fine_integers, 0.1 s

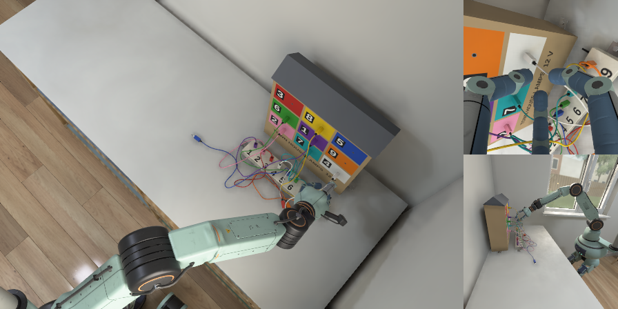R 641 -330 160, 78 -9 -62, -58 28 -77, 22, tips 0 -19 147, 17 9 146, -17 10 147. Base. Camera 191 -310 1284, 32 21 -92, 58 -81 1
64086,-32968,15954,-13723,19262,-7693,2236,0,-1893,14655,1678,926,14628,-1685,970,14688,0,0,0

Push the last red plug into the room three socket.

58713,-31179,16104,-11947,21418,-8255,2184,0,-1843,14588,1655,925,14626,-1667,973,14693,10,0,1
